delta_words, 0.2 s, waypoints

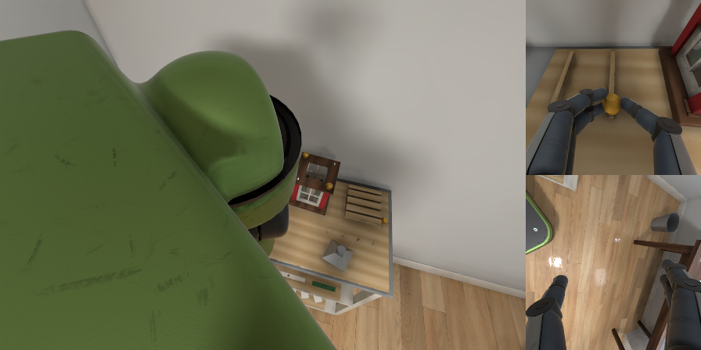R 405 887 -249, 43 90 2, 90 -43 3, 126, tips 0 -75 146, 12 74 147, -12 74 147. L 16 938 585, 18 64 74, 95 10 -31, 16, tips 0 17 144, 12 -16 146, -12 -15 146. Base. Head 68 55. Camera 998, 0 81 58, 100 0 0

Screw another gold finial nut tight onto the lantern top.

R right 0i500500500m500500500 L left 1 down 4 tipaway 18 cw 1 tipright 4 close 15t500490496i500507497m500508497 B500500500
